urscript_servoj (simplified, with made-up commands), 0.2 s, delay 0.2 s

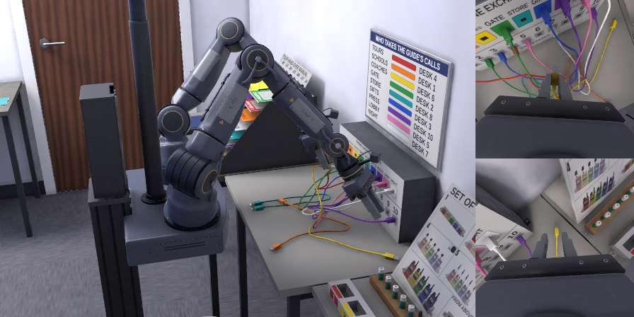R joints -44 56 -61 104 12 12 35, 565 -273 146, 46 -36 -81, -63 -77 -1, 28. L joints -9 41 21 102 -55 35 35, 514 2 177, 35 -20 -91, -50 -87 0, 14. Torso joints 531. Base. Camera -92 -1559 938, 18 90 -40, 98 -21 -3
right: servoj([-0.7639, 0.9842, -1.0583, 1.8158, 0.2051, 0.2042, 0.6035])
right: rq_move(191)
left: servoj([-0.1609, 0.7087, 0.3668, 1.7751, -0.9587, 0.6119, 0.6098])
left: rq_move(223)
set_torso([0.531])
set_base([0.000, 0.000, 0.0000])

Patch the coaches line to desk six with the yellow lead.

right: servoj([-0.7396, 1.3053, -1.0686, 1.8378, 0.3402, -0.1152, 0.7644])
left: servoj([-0.1604, 0.7090, 0.3673, 1.7744, -0.9582, 0.6127, 0.6083])
left: rq_move(255)
